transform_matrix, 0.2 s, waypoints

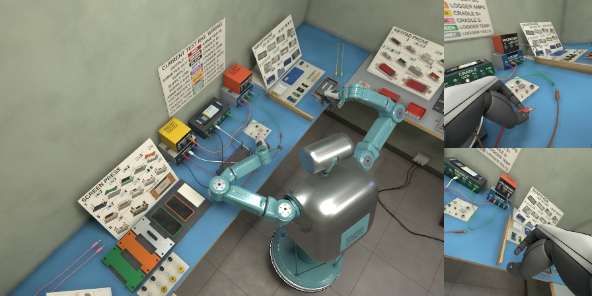R 469 -309 223, 0 4 -100, 100 -7 -1, 11, tips 15 29 124, 15 65 125, 6 44 74. L 527 14 47, 3 -55 -84, -100 6 -7, 1, tips 17 -34 124, 16 -55 126, 6 -45 63. Base. Camera -104 716 1474, 45 -29 -85, -55 -83 -1
right matrix: 0.067 0.998 -0.003 0.469 0.997 -0.067 0.040 -0.309 0.040 -0.006 -0.999 0.223; gripper: 0.011; thumb: 0.015 0.029 0.124; index: 0.015 0.065 0.125; middle: 0.006 0.044 0.074
left matrix: -0.089 -0.996 0.028 0.527 -0.834 0.059 -0.548 0.014 0.544 -0.072 -0.836 0.047; gripper: 0.001; thumb: 0.017 -0.034 0.124; index: 0.016 -0.055 0.126; middle: 0.006 -0.045 0.063
base: 0.000 0.000 0.000

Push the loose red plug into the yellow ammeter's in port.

right matrix: 0.067 0.998 -0.004 0.469 0.997 -0.067 0.041 -0.309 0.040 -0.006 -0.999 0.223; gripper: 0.010; middle: 0.007 0.044 0.074
left matrix: -0.089 -0.996 0.027 0.526 -0.834 0.060 -0.548 0.013 0.544 -0.071 -0.836 0.054; gripper: 0.000; thumb: 0.017 -0.042 0.122; index: 0.017 -0.047 0.123
